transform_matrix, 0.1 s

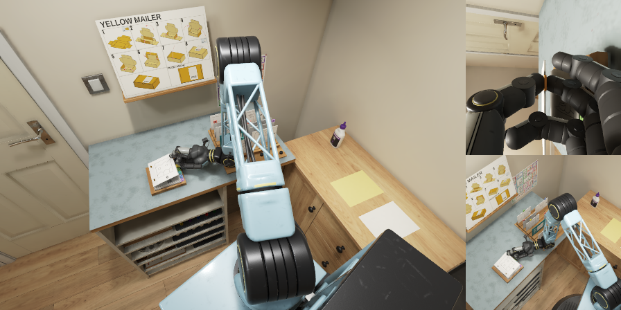R 716 -72 88, 73 64 -22, -10 -22 -97, 0, tips 0 -9 175, 30 19 178, 0 11 175, -30 -25 119. Camera 1 154 907, 51 -41 -76, -63 -78 0
matrix: 0.674 -0.103 0.731 0.716 -0.732 -0.219 0.645 -0.072 0.094 -0.970 -0.223 0.088; gripper: 0.000; thumb: 0.000 -0.009 0.175; index: 0.030 0.019 0.178; middle: 0.000 0.011 0.175; ring: -0.030 -0.025 0.119

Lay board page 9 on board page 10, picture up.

matrix: 0.677 -0.123 0.726 0.716 -0.726 -0.275 0.630 -0.070 0.122 -0.954 -0.275 0.081; thumb: 0.000 0.006 0.168; index: 0.030 0.018 0.178; middle: 0.000 -0.011 0.163
